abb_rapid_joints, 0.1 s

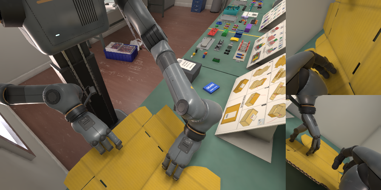R joints -25 33 -36 131 -30 -52 54, 412 -166 911, 30 0 -95, 95 1 30, 35, tips 17 11 111, 27 81 113, 6 44 75, -13 40 67. L joints 43 9 -39 58 66 -64 -59, 589 -35 819, 0 -1 -100, -4 100 -1, 72, tips 16 -1 123, 27 -89 125, 6 -90 124, -17 -91 121. Torso joints 738. Base. Camera 636 -209 1347, -49 47 -73, 74 67 -6
T_ROB_R: MoveAbsJ [-25.3,33.2,-35.8,131.2,-30.3,-51.6,53.8], vmax, fine, tool0;
T_ROB_R: g_MoveTo 34.7;
T_ROB_R: Set_thumb [17.4,11.3,111.2];
T_ROB_R: Set_index [27.0,81.0,113.0];
T_ROB_R: Set_middle [5.6,44.0,75.1];
T_ROB_R: Set_ring [-13.1,40.2,67.0];
T_ROB_L: MoveAbsJ [43.2,9.2,-38.6,57.8,65.9,-64.2,-58.9], vmax, fine, tool0;
T_ROB_L: g_MoveTo 72.3;
T_ROB_L: Set_thumb [15.8,-1.1,123.4];
T_ROB_L: Set_index [27.4,-89.5,125.5];
T_ROB_L: Set_middle [5.6,-90.3,124.4];
T_ROB_L: Set_ring [-16.6,-91.4,121.0];
Set_torso [738.5];
Set_base [0.0,0.0,0.0];

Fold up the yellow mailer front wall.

T_ROB_R: MoveAbsJ [-25.0,33.2,-35.8,130.9,-29.8,-51.8,53.7], vmax, fine, tool0;
T_ROB_R: g_MoveTo 34.4;
T_ROB_R: Set_thumb [17.4,11.2,111.2];
T_ROB_R: Set_index [26.9,81.5,113.1];
T_ROB_R: Set_middle [5.6,43.3,74.7];
T_ROB_R: Set_ring [-13.1,40.9,66.7];
T_ROB_L: MoveAbsJ [43.4,8.6,-38.9,55.8,65.9,-63.4,-59.5], vmax, fine, tool0;
T_ROB_L: g_MoveTo 57.5;
T_ROB_L: Set_thumb [16.9,-8.1,123.6];
T_ROB_L: Set_index [27.4,-88.3,124.4];
T_ROB_L: Set_middle [5.6,-89.6,124.1];
T_ROB_L: Set_ring [-17.0,-91.2,121.1];
